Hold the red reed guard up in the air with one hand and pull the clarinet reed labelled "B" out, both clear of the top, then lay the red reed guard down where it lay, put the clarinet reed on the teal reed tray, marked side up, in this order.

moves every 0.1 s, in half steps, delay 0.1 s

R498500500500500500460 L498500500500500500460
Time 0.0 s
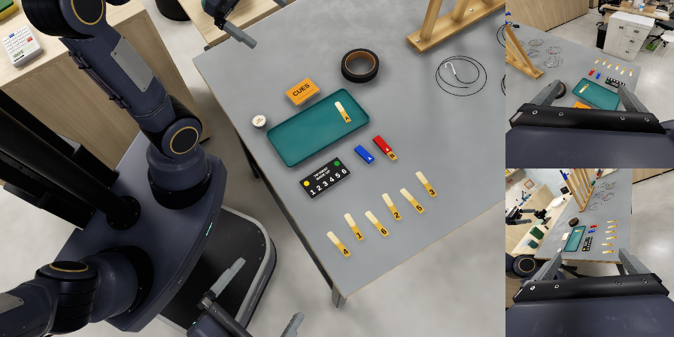C564 R482656268549544576569534436110e384600239 L485656401575545451445502417110e414595365

R505504507500498500460 L507504495500502500460
R517510519498494498460 L523514485500504500460
R531518535497490495500 L541526474502506502500
R543526548495486493460 L554538466504508503500
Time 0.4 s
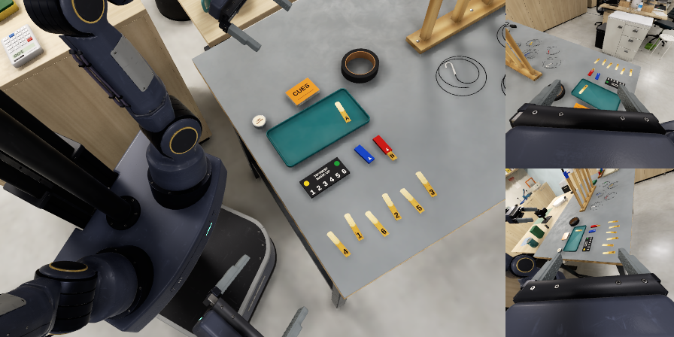C564 R485658270547544577571532438101e386601239 L489658399574545450443502418102e415595366

R550530557495482493460 L563544460504512503460
R555534562493478491460 L570550455503514505460
R556536566492474489469 L573554451503516505472
R556538566492472489500 L573554449503518505500
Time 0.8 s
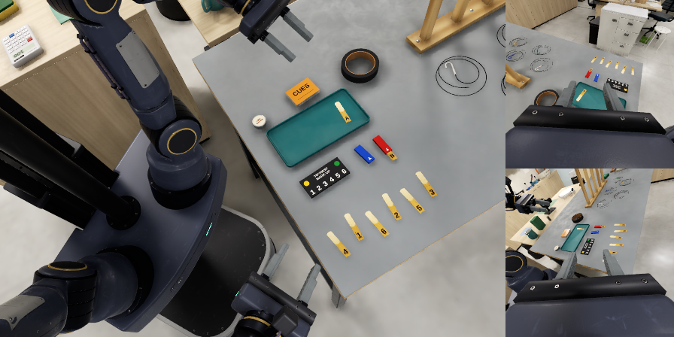C564 R496665283538545581582525448043e401604238 L503668390567549444435502424045e420596372

R552536565492470489500 L571552453505518505500
R552538563492470489500 L569556450505518505500
R551538563492470489500 L569558452505518505500
R551538563492472489500 L567558452505518505500
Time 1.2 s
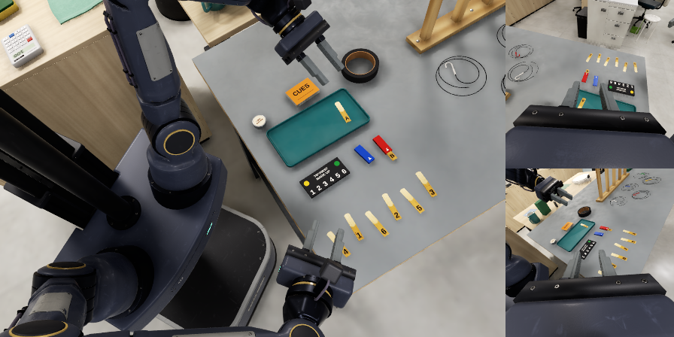C564 R508673297523548585593516466034e421611241 L518680379557553437425502433038e433598382

R548538565492472489500 L565558452505518505500
R548540565492472489500 L562560453503516505500
R546542564492474489500 L558564453504514503500
R544544566494476489500 L556570454504514503500
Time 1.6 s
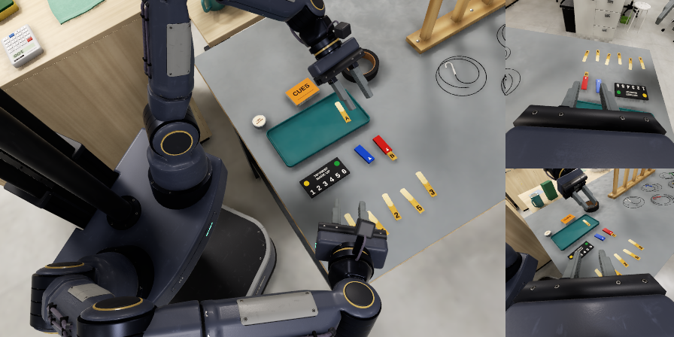C564 R519682310508552585599507486034e439623248 L533694369546557432417500444038e451604389

R535540558495482491500 L545564459504510503500
R526536549495486493500 L532556467502506502500
R515526533497492495500 L518538477
R505516519498496498500 L508524487
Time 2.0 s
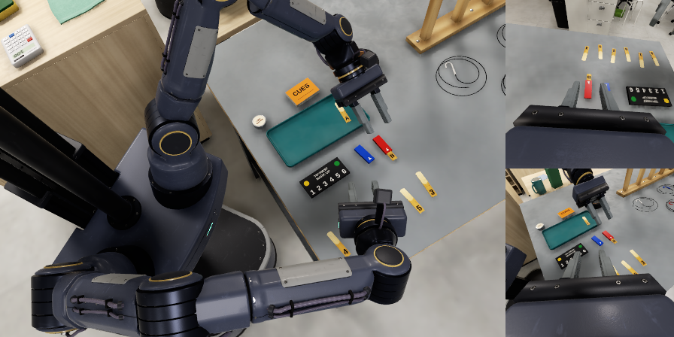C564 R526691322500555583600501499034e451635258 L542707361540559430414499450038e466612391

R499506508500498498500 L503510494500500498500
R497500504
hold
R498498500
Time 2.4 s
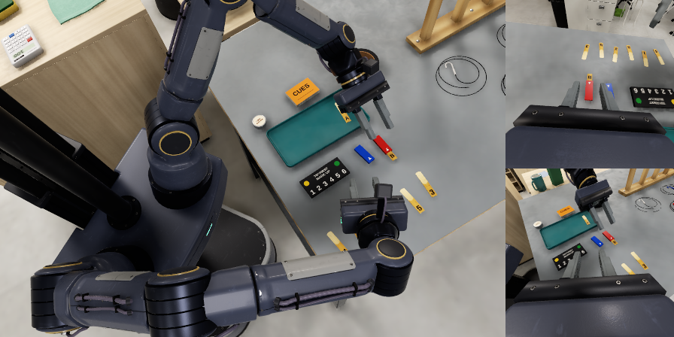C564 R527692324499555583600500501034e453638260 L543709360541559430414500450038e469615392

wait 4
R496498499 L496496499
R494496499 L494496499
hold
hold
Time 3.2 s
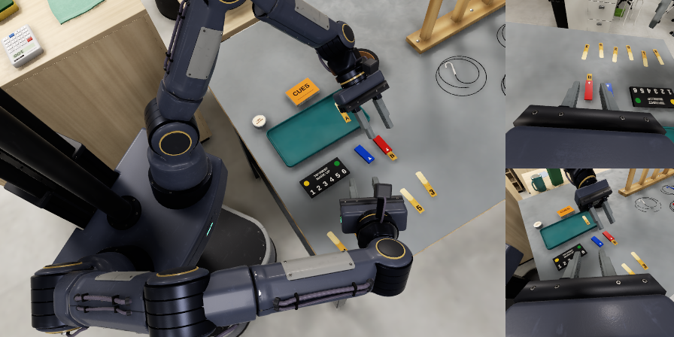C564 R527692324500555583600500501034e453638260 L542709360541559430414500450038e469614392

hold
L501506492
L507514485
L509524479
L509528479500498500500
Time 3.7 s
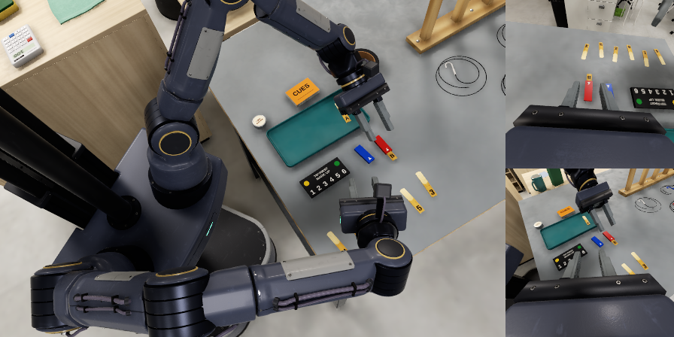C564 R526692324500555583600500501034e453638260 L543711359541559430414500450038e470615392

L507526483
L502520488
L501514494
L498508498
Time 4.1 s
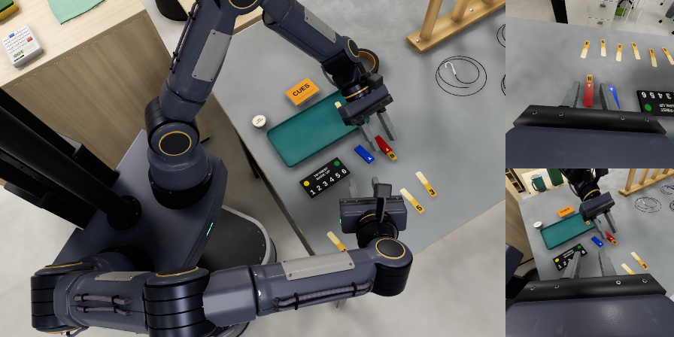C564 R527692324500555583600500501034e453638260 L545717355541559430414500449038e474618392

L498502500
hold
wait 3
L498498500502500500462
hold
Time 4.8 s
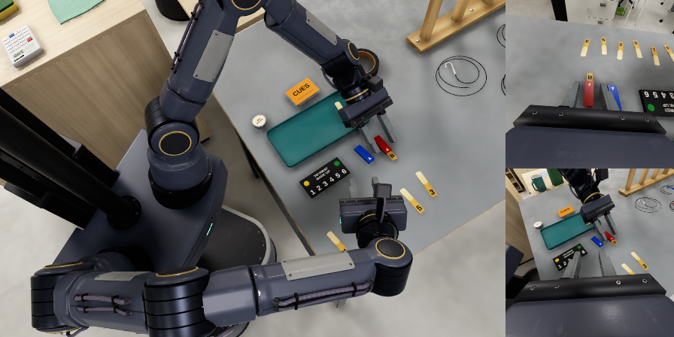C564 R527692324500555583600500501034e453638260 L545718355541559430414500449038e475619392

L498496500500500500500
hold
L498498500
hold
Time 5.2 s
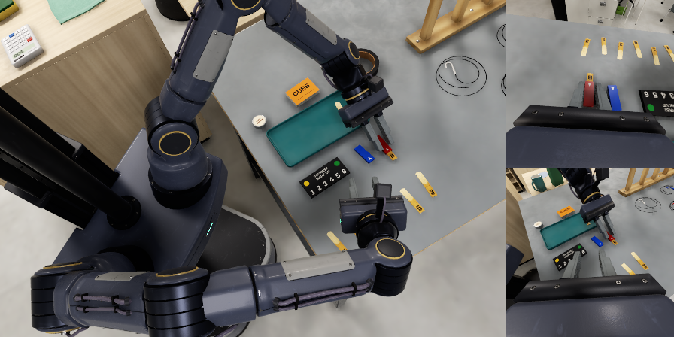C564 R527692324499555583600500501034e453638260 L545718355541559431414500449018e475619392

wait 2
R496500497 L496486497
R495500495 L494472497
R493500493 L487456490500506500500
R491500490 L479446482500512500500
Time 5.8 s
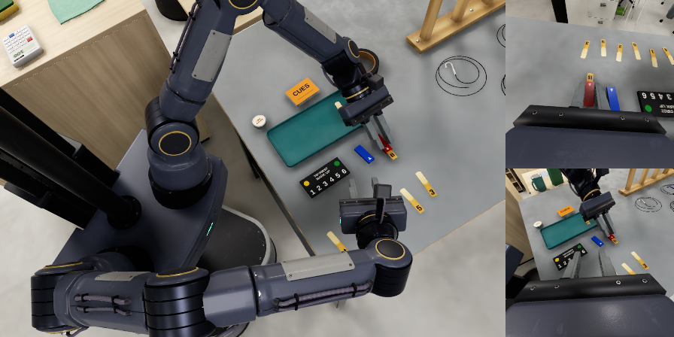C564 R526692324499555583600500501034e452638260 L545715355541559431414500449017e473618391

R489500490 L468444472500522500500
R489500490 L459446463500530500500
R489502490 L456456460500534500500
R489504490498500500500 L452464460500534500500
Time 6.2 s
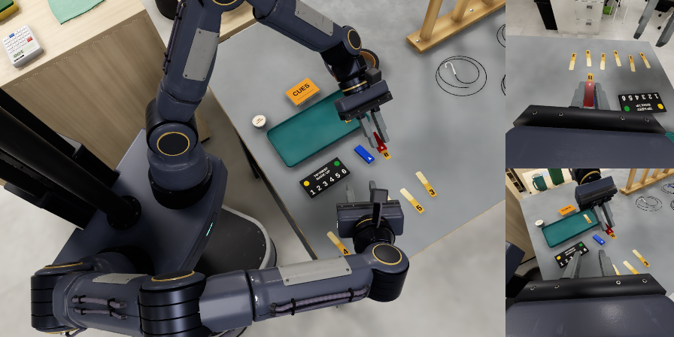C564 R525693322500555583600500501034e452636258 L539705350531560426408500462017e467612389

R487504492 L452472460500534500500
R487502496 L450472457500534500500
R490500498 L454478460500528500500
R493500503 L455482462500524500500
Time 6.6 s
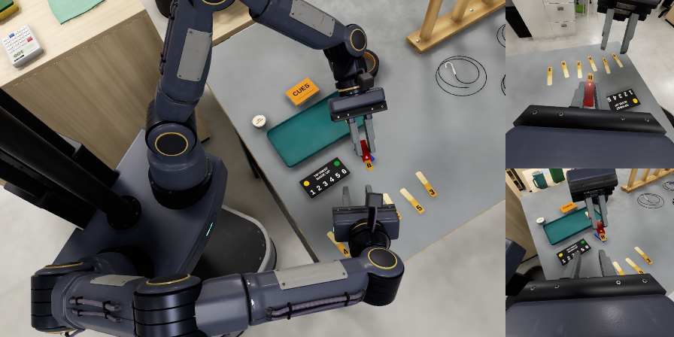C564 R523694320500556583600500501034e450635257 L529698341512560421401500485017e465610387

R495500505 L466488472500518500500
L477490480500510500500
L485494490
R498498500
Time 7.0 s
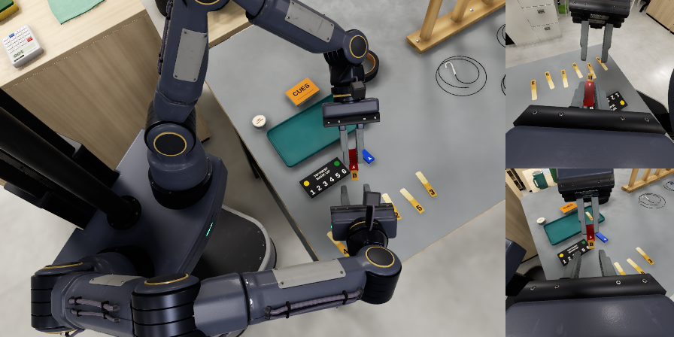C564 R522694321500556583600500501034e450634257 L523696335501560420400500498017e463608386

hold
hold
hold
R496504513500498500500
R495508528
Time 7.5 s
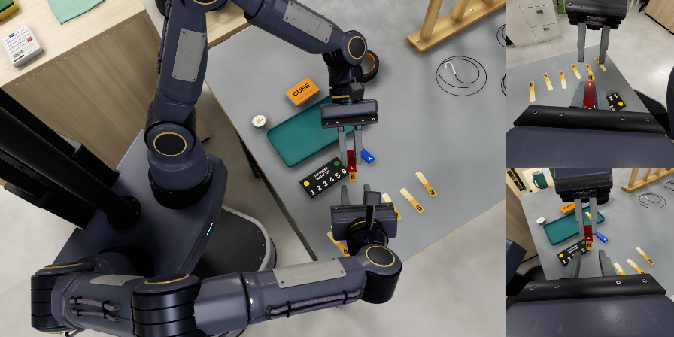C564 R522694321500556583600500501034e450634257 L522695335501560420400500499017e463608386

R496508534500498500500
R497504532
R496502526
R496500513
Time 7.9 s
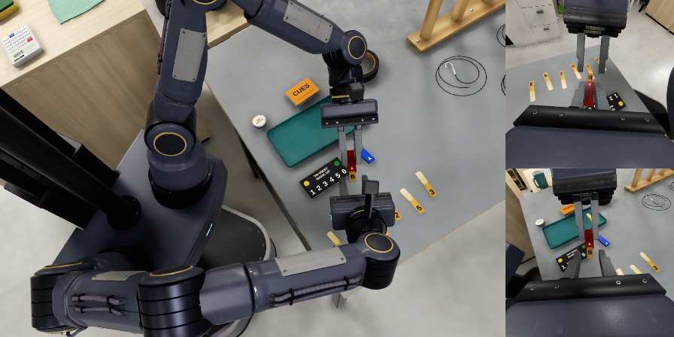C564 R522696328498556583600500502034e452636261 L522695335501560420400500498017e463608386

R497498506
hold
R498498500
hold
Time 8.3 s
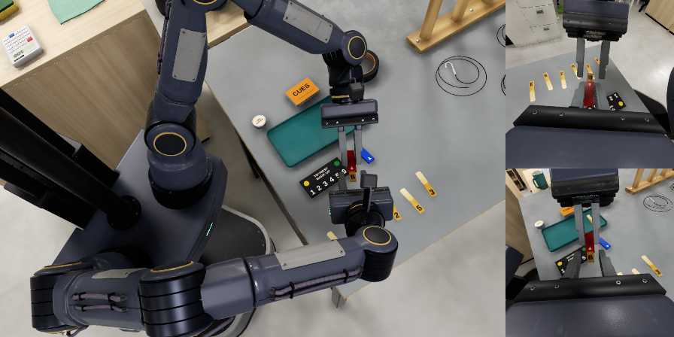C564 R522696330498556583600500502034e452636262 L522695335501560420400500498017e463608386

R498498500500500500466
hold
hold
hold
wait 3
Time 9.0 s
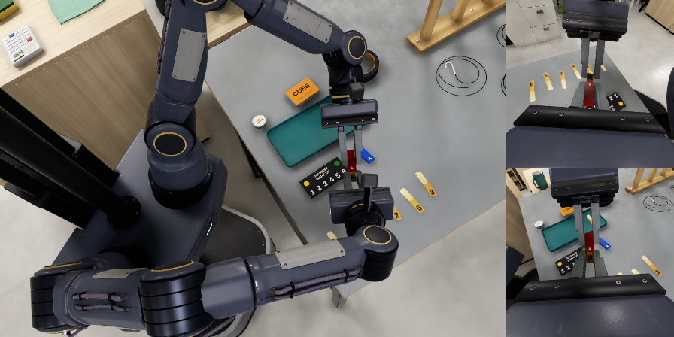C564 R522696330498556583600500502013e452636262 L522695335501560420400500498017e463608386

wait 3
R498498489
R497498479
R498500463
R498498451
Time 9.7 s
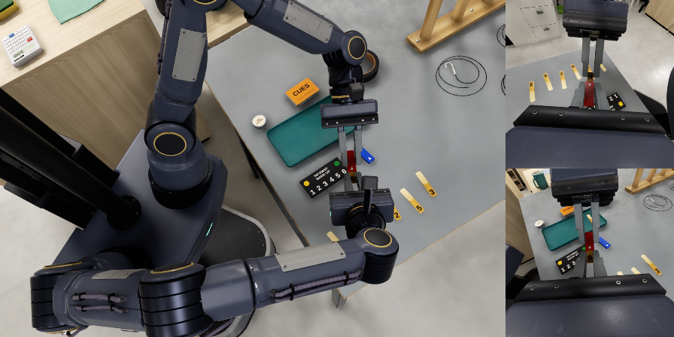C564 R522696328498556583600500502012e452636261 L522695335501559420400500499017e463608386

R499498443
R499498443
R497498455 L498498500
R497500469
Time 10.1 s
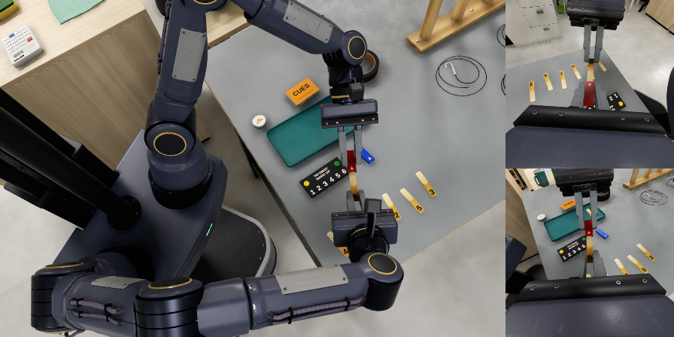C564 R522696317498556583600500502012e451636255 L522695335501560420400500498017e463608386

R497500483
hold
hold
hold
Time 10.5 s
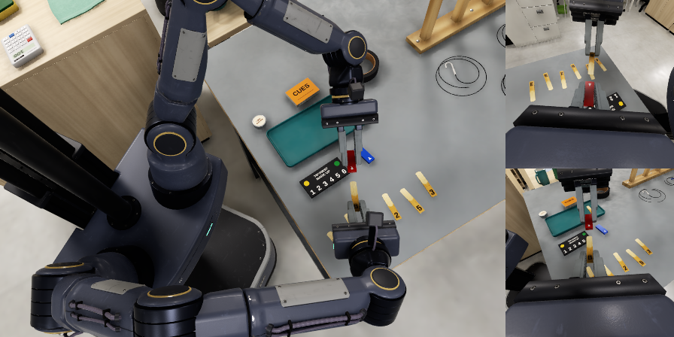C564 R522696313498556583600500502012e450636253 L522695335501560420400500498017e463608386

L509502510500496500500
L523506520500488500500
L534510530498482500500
L537512532498476498500
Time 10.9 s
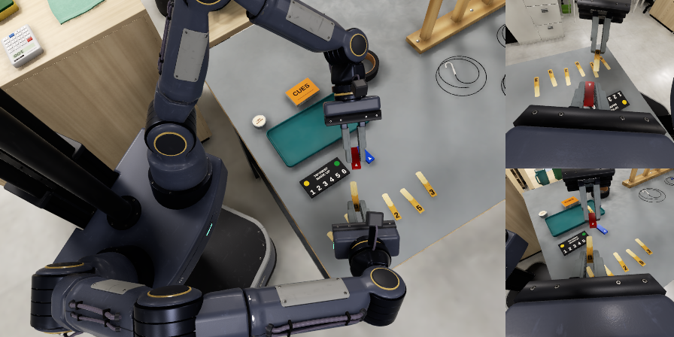C564 R522696313498556583600500502012e450636253 L525697338505560420400500493017e464609386

L537516534500472498500
L535518532500472500500
L535520532500472500500
L537522532500470500500e510512514
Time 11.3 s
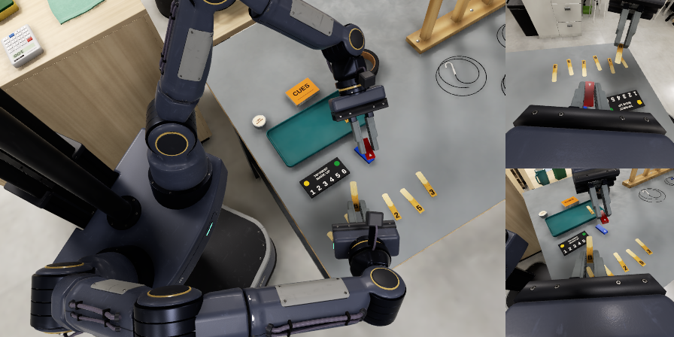C564 R522696313498556583600500502012e450636253 L534700345521559422403500474017e465610387

L537526532500470500500
L535534532500470500500
L532544529500476500500
L524550524500482498500
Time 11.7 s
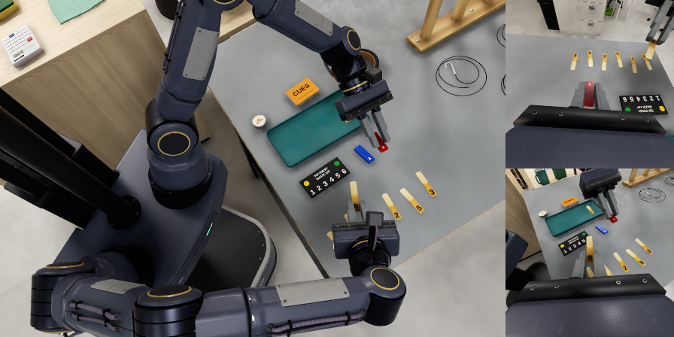C564 R522696313498556583600500502012e450636253 L542707352536559428411499455017e468613390

L516548517
L507538507
L502524502
L500512500
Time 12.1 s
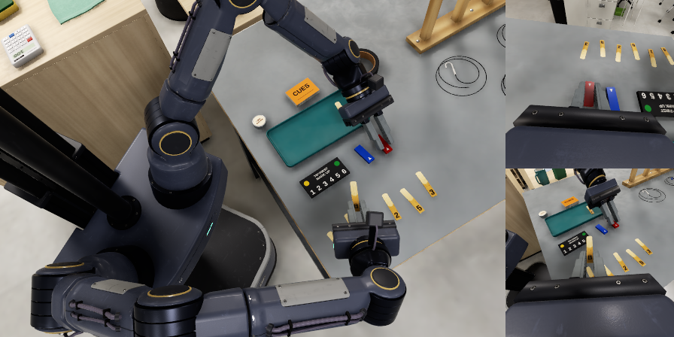C564 R522696313498556583600500502012e450636253 L545717355541559430414500450017e474618392

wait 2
L496498499
hold
L498498500500500500519
L498498500
hold
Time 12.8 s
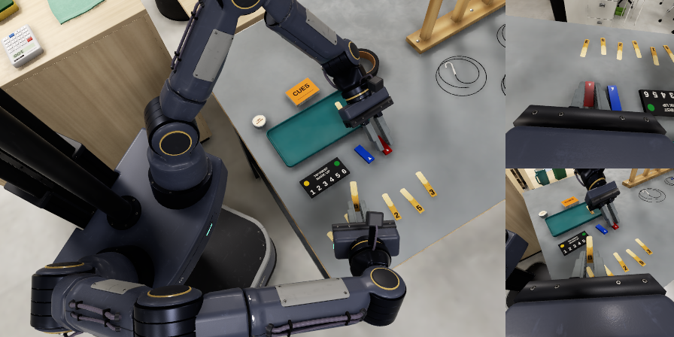C564 R522696313498556583600500502012e450636253 L545718355541559430414500450017e475620393

hold
hold
hold
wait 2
R490498515500502500500 L495478503
